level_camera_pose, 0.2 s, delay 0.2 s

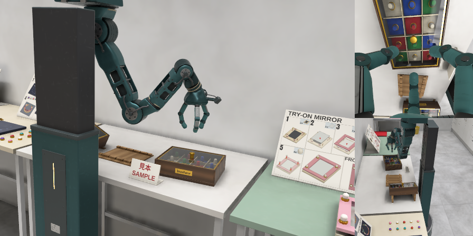R 87 338 1303, 0 100 0, -81 0 -59, 60, tips 0 -38 153, 33 19 152, -33 19 153. Base. Camera 538, 1 23 97, 100 -6 0
R522585576500600500419500441060t500500500i500500500m500500500 B500500500

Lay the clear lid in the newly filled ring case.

done
